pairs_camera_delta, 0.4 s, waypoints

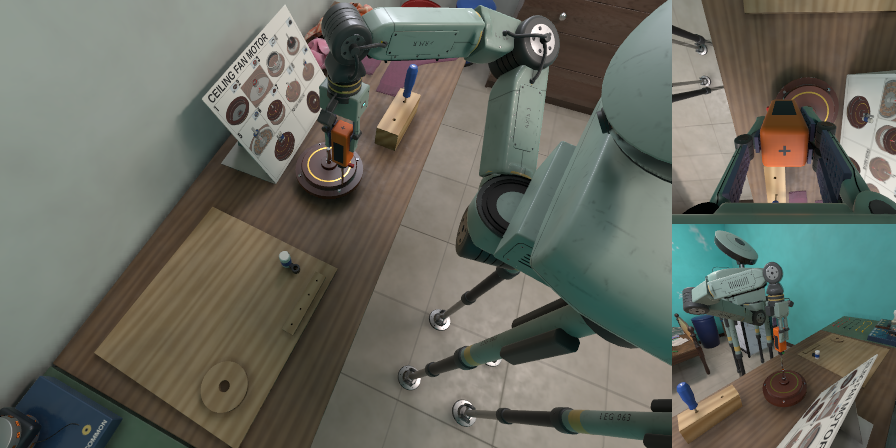R 15 -191 759, -1 47 88, -87 -43 22, 42. Base. Camera 1602, -1 -47 -88

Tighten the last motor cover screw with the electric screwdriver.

position x=-6 y=+8 z=-2 grip=-10
